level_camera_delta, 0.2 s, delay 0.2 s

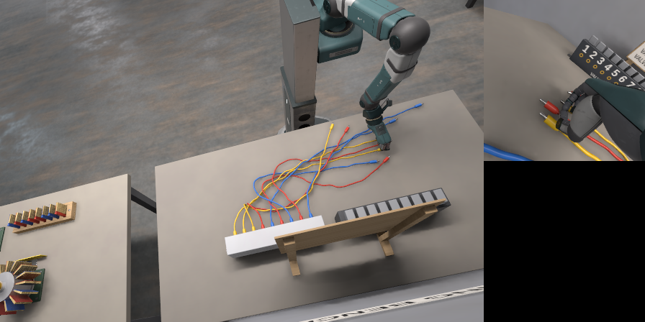R 417 1179 598, 13 99 0, 25 -3 -97, 0, tips 17 41 107, 19 54 106, 6 44 74. Base. Camera 2004, -17 89 43, 98 18 0

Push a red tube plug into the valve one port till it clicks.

R501512504504499501500t500505500i500497502m500500500 B500500500
